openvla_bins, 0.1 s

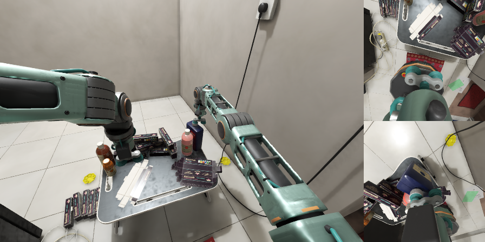R 102 9 864, 0 80 60, 100 2 -3, 0. L -161 121 452, 0 80 60, 95 -18 24, 40. Camera 986, 0 -80 -60

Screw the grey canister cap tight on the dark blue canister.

127 130 126 128 149 145 0 128 128 128 128 128 128 255
